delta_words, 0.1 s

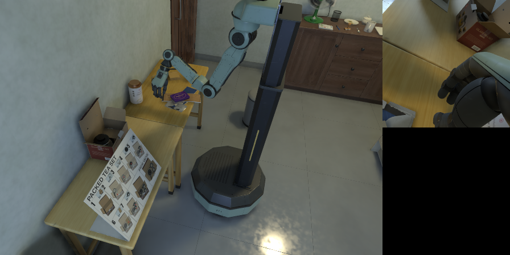R -160 1051 1439, -1 99 12, -53 10 -84, 25, tips 20 33 148, 31 77 150, 8 78 149, -13 48 79. Base. Camera 1881, 3 68 73, 100 -4 0

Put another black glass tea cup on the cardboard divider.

R right 23 down 1 away 55 cw 3 tipleft 1 open 1t500500500i500501501m500501501r500500501 B500500500
